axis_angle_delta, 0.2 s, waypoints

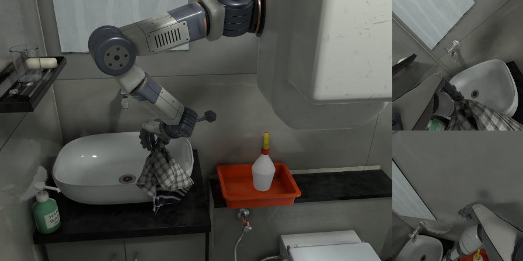R 443 -39 1417, -2 75 -66, 100 -3 -6, 96, tips 15 -12 123, 21 106 124, 4 106 125, -13 107 122, -28 104 102. L 208 363 992, 29 19 -94, -83 -44 -35, 0, tips 14 -39 124, 22 -50 126, 5 -50 126, -12 -47 122, -28 -49 109. Camera -772 342 1544, 88 -8 -46, -10 -100 0

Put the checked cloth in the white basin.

right position: -0.1 0.0 0.0
left position: 4.5 2.3 1.9; rotation: 0.16 -0.29 0.94 2.1; thumb: 0.5 -3.3 -1.6; index: -0.3 1.9 -0.9; middle: 0.0 1.0 -0.5; ring: 0.0 0.0 0.0; little: 0.0 0.0 0.0
